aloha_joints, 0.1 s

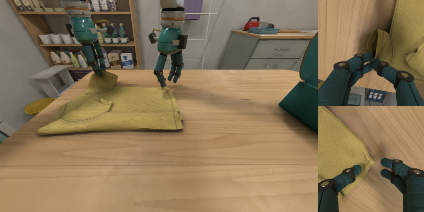R joints 94 31 -82 71 -89 79 -80, 529 -31 43, -2 2 -100, 76 -65 -2, 36, tips 0 -27 145, 12 26 146, -12 26 146. L joints 86 50 -72 73 -92 84 -127, 565 214 63, -2 0 -100, -98 -20 2, 0, tips 0 9 146, 12 -4 147, -12 -4 147. Torso joints 469. Base. Head 0 40. Camera 193 0 209, 77 0 -64, 0 -100 0
[1.494, 0.872, -1.263, 1.274, -1.598, 1.473, -2.225, 0.00, 0.000, 0.009, 0.146, 0.012, -0.004, 0.147, -0.012, -0.004, 0.147, 1.636, 0.535, -1.426, 1.245, -1.558, 1.376, -1.396, 0.28, 0.000, -0.027, 0.145, 0.012, 0.026, 0.146, -0.012, 0.026, 0.146, 0.469, 0.000, 0.000, 0.000, 0.000, 0.698]

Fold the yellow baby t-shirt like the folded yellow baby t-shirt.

[1.494, 0.872, -1.263, 1.274, -1.598, 1.473, -2.225, 0.00, 0.000, -0.003, 0.141, 0.012, 0.007, 0.143, -0.012, 0.004, 0.143, 1.636, 0.534, -1.426, 1.245, -1.558, 1.377, -1.409, 0.28, 0.000, -0.027, 0.145, 0.012, 0.026, 0.146, -0.012, 0.026, 0.146, 0.469, 0.000, 0.000, 0.000, 0.000, 0.697]
